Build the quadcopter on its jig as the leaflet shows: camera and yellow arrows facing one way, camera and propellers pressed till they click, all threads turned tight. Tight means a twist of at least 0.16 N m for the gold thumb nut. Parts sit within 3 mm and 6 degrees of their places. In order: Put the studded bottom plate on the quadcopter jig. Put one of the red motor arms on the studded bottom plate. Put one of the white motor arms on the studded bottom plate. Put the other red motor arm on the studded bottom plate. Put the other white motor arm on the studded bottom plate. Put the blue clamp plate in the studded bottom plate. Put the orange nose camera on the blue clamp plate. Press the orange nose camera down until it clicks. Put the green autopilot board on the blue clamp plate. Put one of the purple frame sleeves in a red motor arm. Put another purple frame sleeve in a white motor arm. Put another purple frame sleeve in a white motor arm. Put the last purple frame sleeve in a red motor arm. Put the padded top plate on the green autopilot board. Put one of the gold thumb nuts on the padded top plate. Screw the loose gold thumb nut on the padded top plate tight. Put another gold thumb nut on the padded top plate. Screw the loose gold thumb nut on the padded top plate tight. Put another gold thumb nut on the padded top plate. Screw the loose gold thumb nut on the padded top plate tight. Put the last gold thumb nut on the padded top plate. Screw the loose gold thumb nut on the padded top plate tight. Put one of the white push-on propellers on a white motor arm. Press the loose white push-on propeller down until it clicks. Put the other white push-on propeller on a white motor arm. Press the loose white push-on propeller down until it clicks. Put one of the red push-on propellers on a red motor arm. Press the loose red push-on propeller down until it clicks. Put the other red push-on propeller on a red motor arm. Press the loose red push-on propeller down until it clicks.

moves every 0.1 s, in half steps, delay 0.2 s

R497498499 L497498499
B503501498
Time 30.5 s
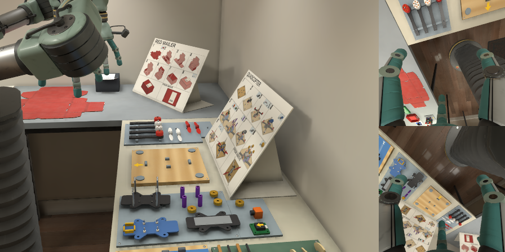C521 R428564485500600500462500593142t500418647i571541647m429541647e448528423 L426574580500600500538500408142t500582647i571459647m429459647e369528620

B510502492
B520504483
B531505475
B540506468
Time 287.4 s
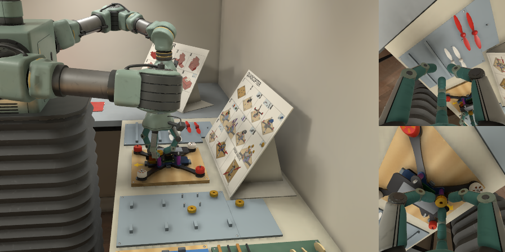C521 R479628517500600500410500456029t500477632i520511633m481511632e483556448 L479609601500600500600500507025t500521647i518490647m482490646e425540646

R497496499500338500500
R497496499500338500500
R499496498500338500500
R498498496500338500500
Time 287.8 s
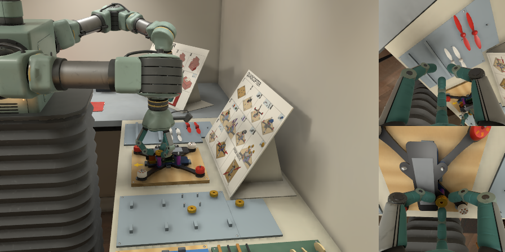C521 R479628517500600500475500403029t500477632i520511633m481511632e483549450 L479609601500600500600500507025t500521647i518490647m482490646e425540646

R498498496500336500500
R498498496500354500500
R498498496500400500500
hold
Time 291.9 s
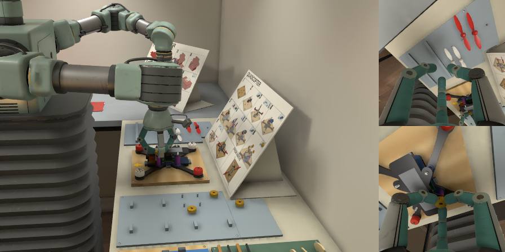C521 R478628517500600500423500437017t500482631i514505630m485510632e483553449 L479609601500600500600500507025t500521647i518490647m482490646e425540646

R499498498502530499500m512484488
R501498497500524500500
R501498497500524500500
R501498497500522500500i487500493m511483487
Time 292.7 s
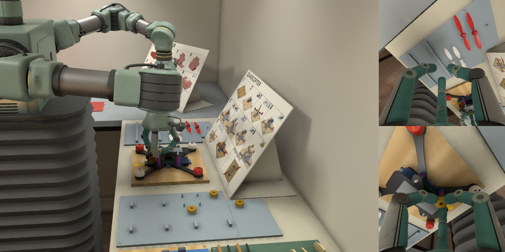C521 R478628517499600500405499468017t500483631i514506630m485511632e483556448 L478609601500600500600500507025t500521647i518490647m482490646e425540646

R499498498500496500500
hold
hold
hold
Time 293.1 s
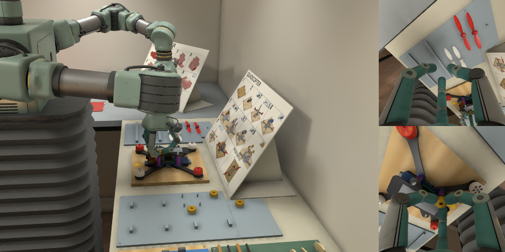C521 R478628517500600500403500477017t500483631i513507631m485511632e483557448 L478609601500600500600500507025t500521647i518490647m482490646e425540646

Rt500512491i490499495m511482487
R499498498500500500500t500507495i494499497m507490493
Rt500501500i499500500m501499500
Rt500499500i501500500m499501500
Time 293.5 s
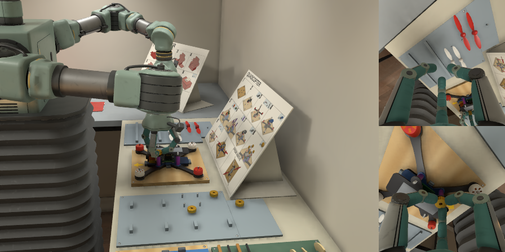C521 R478628517499600501404500471017t500482631i512508630m485510632e483557448 L479609601500600500600500507025t500521647i518490647m482490646e425540646

Rt500497500i503501500m498501500
Rt500496500i503502500m497501500
Rt500496500i503502500m497501500
hold
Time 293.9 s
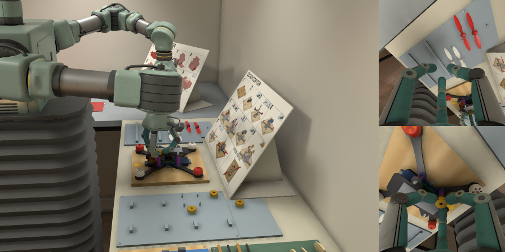C521 R478628517499600501404499471022t500480632i514509631m483512632e483557448 L479609601500600500600500507025t500521647i518490647m482490646e425540646

Ri503502501m499500500
Ri503501501m499499500
Ri503501501
R498490496500498500500t500498501i504502501m498500500
R503476494500496500500
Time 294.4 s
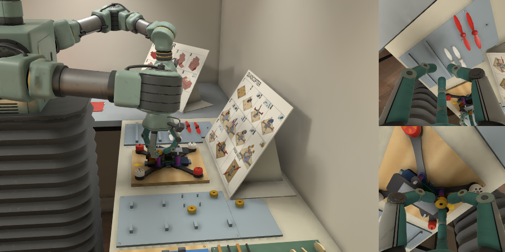C521 R478628517499600501404499472028t500477632i518511631m481512632e483557448 L479609601500600500600500507025t500521647i518490647m482490646e425540646

R515466482500486500500
R536464462500472500500
R560474440500454500500
R584486420502436499500
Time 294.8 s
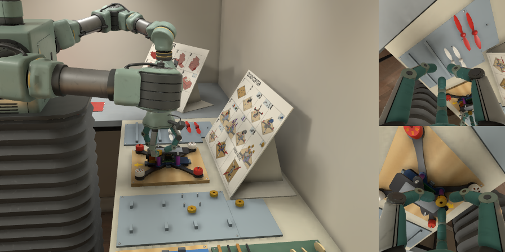C521 R479625517499600500405499469033t500476633i521512632m479512632e483555447 L479609601500600500600500507025t500521647i518490647m482490646e425540646

R599498405502426499500
R606508399502420499500
R608516398499418498500
R606524399499418498500
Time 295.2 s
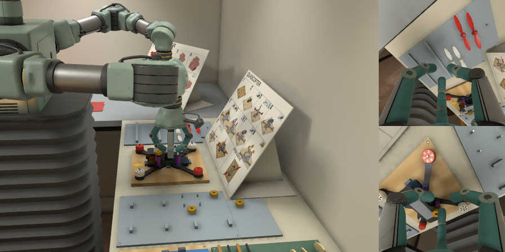C521 R490623506499600501417500444033t500475633i521513632m479512632e481549438 L479609601500600500600500507025t500521647i518490647m482490646e425540646

R602532403499420498500
R592538411499428498500
R578542426501440497500
R554542445501456497500
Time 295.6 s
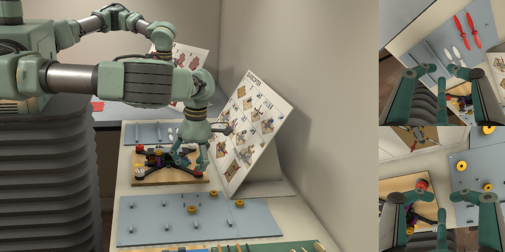C521 R507626491499600500449500414033t500475633i521513632m479512632e479548429 L479609601500600500600500507025t500521647i518490647m482490646e425540646

R533534464501472497500
R515522482
R505508493
R499502498500498500500
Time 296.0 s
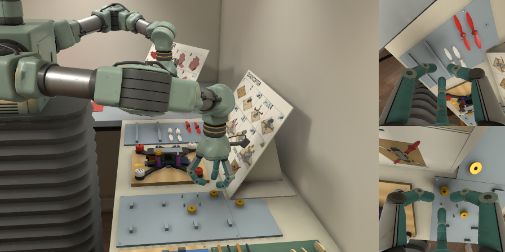C521 R518633481500600500474500403033t500475633i521513632m479512632e478551427 L479609601500600500600500507025t500521647i518490647m482490646e425540646

R497498499
hold
hold
hold
hold
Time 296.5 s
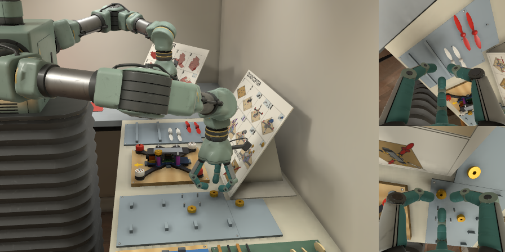C521 R519634480500600500477500403033t500475633i521513632m479512632e478552427 L479609601500600500600500507025t500521647i518490647m482490646e425540646

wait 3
R498514501
R497528504499502498500
R497538504
R496536502
R497524499500500500500
R497514499
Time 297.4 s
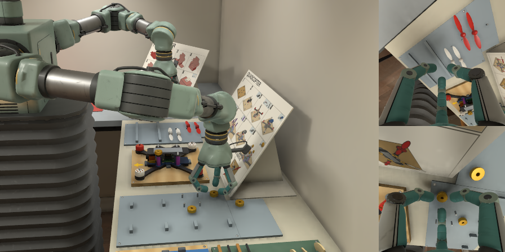C521 R519638481500600500476500403033t500475633i521513632m479512632e478554428 L479609601500600500600500507025t500521647i518490647m482490646e425540646

hold
Rt500505500i497498500m503498500
Rt500513500i490494500m510494500
hold
